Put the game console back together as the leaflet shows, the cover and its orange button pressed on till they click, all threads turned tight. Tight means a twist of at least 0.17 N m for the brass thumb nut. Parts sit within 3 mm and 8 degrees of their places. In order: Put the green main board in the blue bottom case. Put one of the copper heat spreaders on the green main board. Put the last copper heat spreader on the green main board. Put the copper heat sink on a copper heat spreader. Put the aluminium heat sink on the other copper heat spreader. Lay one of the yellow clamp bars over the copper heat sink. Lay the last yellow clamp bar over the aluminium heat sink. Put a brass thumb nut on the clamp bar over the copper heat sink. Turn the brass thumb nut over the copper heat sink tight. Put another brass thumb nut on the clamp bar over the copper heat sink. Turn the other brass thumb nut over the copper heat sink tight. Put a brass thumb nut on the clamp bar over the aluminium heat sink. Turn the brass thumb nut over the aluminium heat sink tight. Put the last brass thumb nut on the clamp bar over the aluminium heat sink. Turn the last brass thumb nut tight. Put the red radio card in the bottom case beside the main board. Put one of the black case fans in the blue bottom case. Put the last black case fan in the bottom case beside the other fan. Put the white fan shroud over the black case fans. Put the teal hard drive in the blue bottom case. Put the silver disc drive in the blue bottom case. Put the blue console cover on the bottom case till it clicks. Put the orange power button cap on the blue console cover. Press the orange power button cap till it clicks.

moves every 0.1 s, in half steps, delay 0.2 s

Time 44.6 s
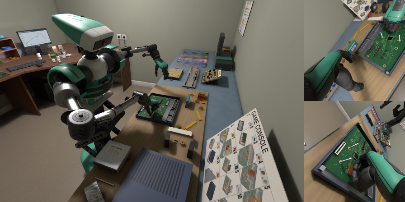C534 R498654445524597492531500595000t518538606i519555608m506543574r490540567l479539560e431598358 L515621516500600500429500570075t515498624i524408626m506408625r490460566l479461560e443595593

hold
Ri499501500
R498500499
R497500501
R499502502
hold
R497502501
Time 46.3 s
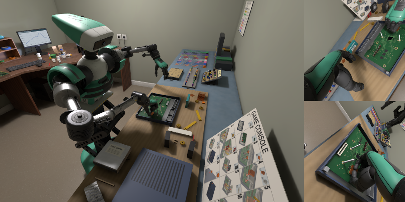C534 R497655445524597493531499595000t518538606i519556607m506543574r490540566l479539560e430599358 L515621516500600500429500570075t515498624i524408626m506408625r490460566l479461560e443595593

R505502496
R505502496
hold
hold
Ri499502502
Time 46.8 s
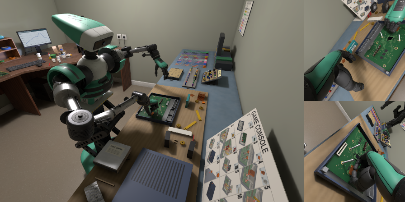C534 R497655445524597493531499595000t518538606i519555608m506543574r490540566l479539560e430599358 L515621516500600500429501570075t515498624i524408626m506408625r490460566l479461560e443595593

R501502498t500497500i499505502
R501496498t500492501i498512501
R501490498t500489500i497517500
R502482501i497515500
R502478501i500503499
R499484502i501497499
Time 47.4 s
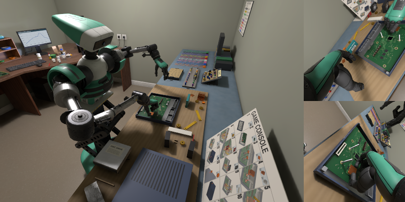C534 R497654445524597492531500595012t518529607i517569608m506543574r490540566l479539560e430598358 L515621516500600500429500570075t515498624i524408626m506408625r490460566l479461560e443595593

Ri501495499
hold
Ri500499500
hold
Lt500501500i499498500m500506499
Lt500506500i497493500m499526490
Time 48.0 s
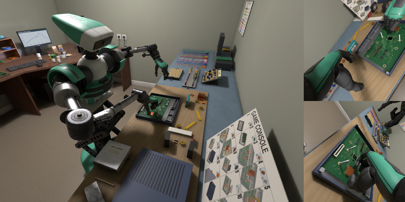C534 R497651445524597492531500595014t518527606i517568607m506543574r490540566l479539560e430597358 L515621516500600500429500570075t515498624i524408626m506408625r490460566l479461560e443595593

Lt500510499i494489499m499540473
Lt500511499i493490498m500537458
Lt500508499i498494499m498520465
Li498496498m500507482
Li498499500m501502493
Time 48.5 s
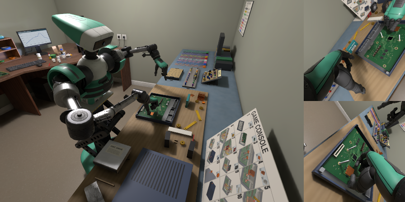C534 R497651445524597492531500595014t518527606i517568607m506543574r490540566l479539560e430597358 L515621516500600500429500570070t515510624i518397625m505453589r490460566l479461560e443595593

Lm501501495
R500496500 L503500499t500498501i498503501
R501484498500504500500 L515502497500494500500t500492501i499510501
R499466497501508503500 L533506496501486498500t500489501i499515500
R497450494501514503500 L551510493504476498500t500487501i500512496
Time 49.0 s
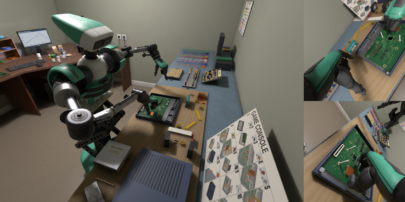C534 R497651445524597492531500595014t518527606i517568607m506543574r490540566l479539560e430597358 L515621516500600500429501570070t515512623i516396624m506457575r490460566l479461560e443595593

R493440484501518503500 L566514490504466498500i500511488
R486434464501526505500 L580514487505454496500i501512484
R477436445503532506500e453464470 L593516485505442496500t500499497i501510488
R468448425505540508500 L601518483508432495500t500495492i500503494
R461462412507544509500 L605520483509426496500t500490485i500502499
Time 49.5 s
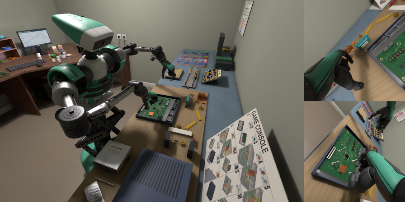C534 R495636440519598490547500588014t518527606i517568607m506543574r490540566l479539560e427592355 L532624514501600503411500546042t515496625i516422611m506457574r490460566l479461560e454588590

R456474405507546509500 L605520483509424496500t500489484e609446413
R456482402507548509500 L607520484510424499500t500492492i500502499e605452397
R457484400507548509500 L606526486510424499500t500497503i501506498m500500499r500500499l500500499e595462382
R457486400509548508500 L601542486509426501500t500501500i500500499m500499500r500500501l500499500
R458482401510548506500 L587556486509436501500t500500498i500501500r499500500
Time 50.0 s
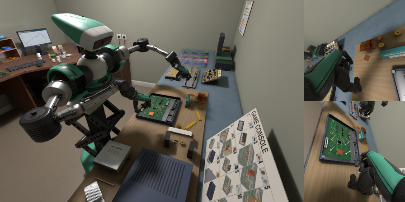C534 R484628416509599490578499562014t518527606i517568607m506543574r490540566l479539560e404586346 L559630511496599511402499481027t516483609i516426607m506457574r490460566l479461560e481575571

R456486402509546505500 L566574490507446500500t500492495i501506498m500500498r500499498l500500498
R453484403507542504500 L542578495505464499500t501485496i502513496m500500497r500500497l500500497
R454484401507538504500 L523572497503480499500t502484494i502511496m500500497r500500497l501500497
R455484406507534504500 L510560499501492498500t500505500i498491503m500500502r500500502l500500502e511526469
R460486411505528503500 L504548500i498487504m500500502r500500502l500500502e505516484
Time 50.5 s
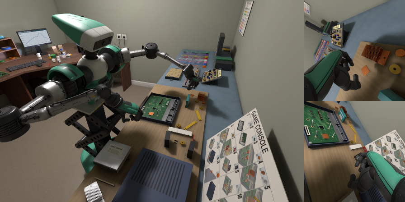C534 R473624390502600497597499525014t518527606i517568607m506543574r490540566l479539560e376585346 L577647508489598514421500439011t516473606i518437604m506456572r490460564l479461557e498578542

R465486421503516502500 L502526501t499511502m500500502r500500502
R470488433e457506518 Lm500500501r500500501l500500501
R476490446e470504515
R482492459e478504510 L498500499
R490498478
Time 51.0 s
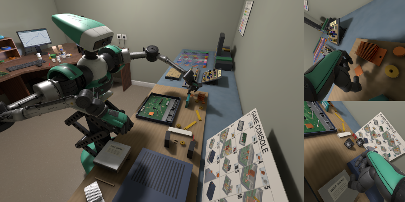C534 R463621370500600500600500509014t518527606i517568607m506543574r490540566l479539560e358585352 L578655508489598514422500437025t516481607i517425607m506456574r490460566l478461559e499583537

R495498492 L500500500
hold
hold
hold
L501502498500498500500
L504506498
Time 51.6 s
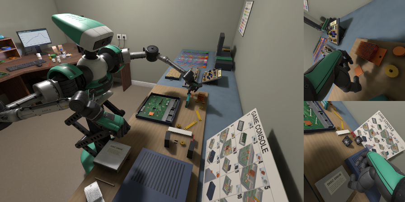C534 R462620366500600500600500509014t518527606i517568607m506543574r490540566l479539560e355585354 L578655508489598514422500437025t516481606i517425607m506456574r490460566l478461560e499583537

L503510499
L501510498
L498512499
L500512500
L500510500
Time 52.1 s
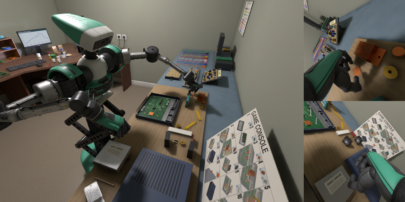C534 R462620366500600500600500509014t518527606i517568607m506543574r490540566l479539560e355585354 L578657508489598514423500437025t516481606i517425607m506456574r490460566l478461560e499584536

L500506500
L500504500
L499504502
L499506502
L500506500
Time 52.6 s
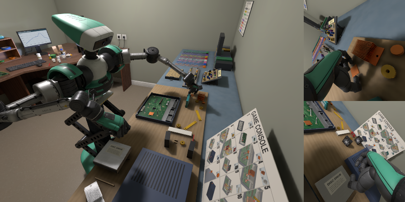C534 R462620366500600500600500509014t518527606i517568607m506543574r490540566l479539560e355585354 L578660508489598514423500437025t516481606i517425607m506456574r490460566l478461560e500585536

L500506500
L500500500
hold
Li500500501
hold
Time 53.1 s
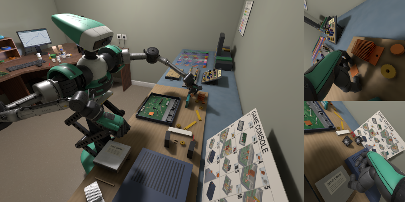C534 R461620366500600500600500509014t518527606i517568607m506543574r490540566l479539560e355585354 L578660508489598514423500437025t516481606i516425607m506456574r490460566l478461560e500585536

hold
Li499499501
hold
L498502499497498501500
L497502501t500498500i500502501
Lt501496500i501505500
Lt501496500
Li501505500
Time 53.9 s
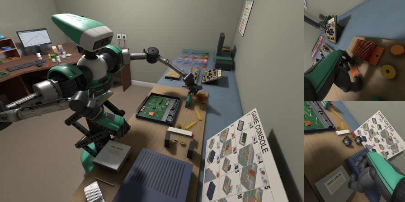C534 R461620366500600500600500509014t518527606i517568607m506543574r490540566l479539560e355585354 L578660508489599513423500436024t516480606i516426608m506456574r490460566l478461560e500585536

Li500505500
Lt500498500i500505500
Lt500497500i500505500
Lt500497500i500505500
Lt501497500
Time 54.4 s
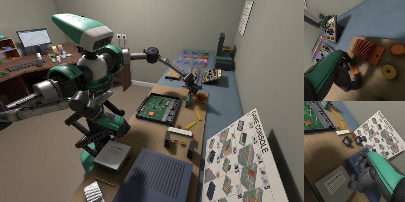C534 R462620366500600500600500509014t518527606i517568607m506543574r490540566l479539560e355585354 L578660508489599513423500436016t517475606i517433607m506456574r490460566l478461560e499585536

Lt500499499i500502499
Lt500497498i501504498m500500497r500500497l501500497
hold
Lt500496499i501505499m500500497r500500497
Lm500500497r500500497l500500498
Lm500500497l500500498
Lm500500497r500500497l500499498
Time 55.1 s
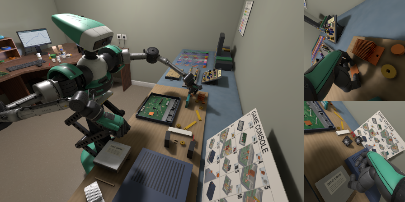C534 R461620366500600500600500509014t518527606i517568607m506543574r490540566l479539560e355585354 L578660508489599513423500436014t517474607i518433607m506456571r490460563l479461557e499585536

hold
Lm500500497r500499498l500499498
L500498500
L500494500
L500488500m500499499r500499499l500499499
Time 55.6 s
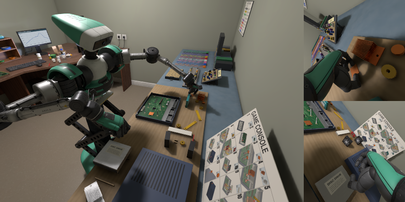C534 R461620366500600500600500509014t518527606i517568607m506543574r490540566l479539560e355585354 L578660508489599512423500436014t517474607i518434608m506456567r490460559l478460554e499585536

L500480500500502500500
L497466498500512500500
L493450496500526500500
L479440488500540500500
L462440478500552500500
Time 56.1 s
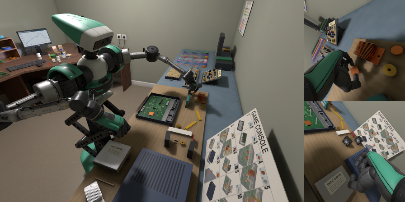C534 R462620365500600500600500509014t518527606i517568607m506543574r490540566l479539560e355585354 L578655507490599513420499441015t517474607i518434608m506455565r490458558l478458552e499583538

L448454467500558500500e470466566
L439470462501562503500
L437484461501564503500
L436494462499564502500
L440498464500562500500
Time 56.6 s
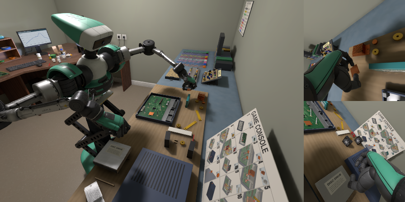C534 R461620366500600500600500509014t518527606i517568607m506543574r490540566l479539560e354584354 L566643500497598517401499486015t517474607i518434608m506455565r490458558l478458552e493575554

L441500465499562502500
L443500466499562502500
L443500466499564502500e475502534
L443502466499564502500e478504529
L445500467499564502500e480504526
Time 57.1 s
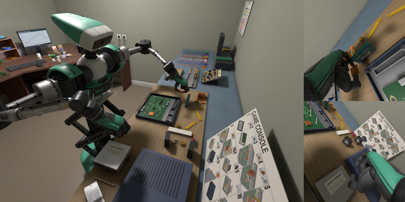C534 R462620366500600500600500509014t518527606i517568607m506543574r490540566l479539560e355585354 L551642491507598516409499542015t517474607i518434608m506455565r490458558l478458552e486577566

L445500467499562502500e483506520
L445498467499562502500e486502515
L443500466499564502500e492502509
L441500465499564502500e497502505
Re500500500 L441504465499562502500e501506498
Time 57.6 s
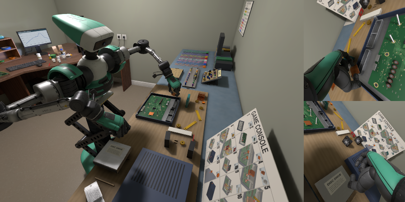C534 R462620366500600500600500509014t518527606i517568607m506543574r490540566l479539560e355586354 L536642482514599510447499585015t517474607i518434608m506455565r490458558l478458552e481578572

L441502463499562502500e507502492
L436500460499564502500
L429504458499564502500
L425506454499562502500
L424512453499556502500
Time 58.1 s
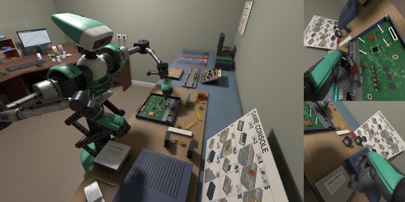C534 R461620366500600500600500509014t518527606i517568607m506543574r490540566l479539560e355585354 L520642471517599500502500600015t517474607i518434608m506455565r490458558l478458552e482578571

L430524457501536503500
L442534464
L464540479t500498498i500504498e514502480
L483538490t500498499m500501502r499500501l501501501e509502489
L495524497l501501502
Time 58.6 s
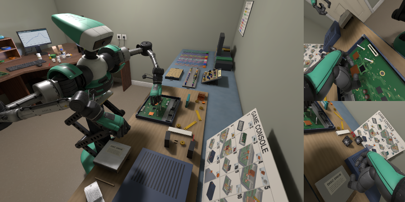C534 R462620366500600500600500509014t518527606i517568607m506543574r490540566l479539560e355585354 L503648460515599495534500594015t517474607i518434608m506455565r490458558l478458552e487580564

Lm500500502r500500502
L500500500
hold
L499500502498500499500
L499502502496502491500
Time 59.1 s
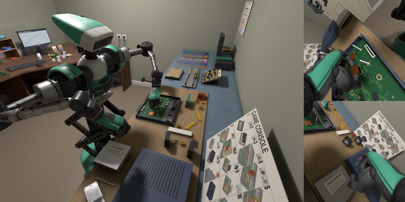C534 R462620366500600500600500509014t518527606i517568607m506543574r490540566l479539560e355585354 L502652460515599495534500594015t517474607i517434608m506456567r490458560l479459554e489580563

L497506501496504486500
L497504501497502489500
hold
hold
hold
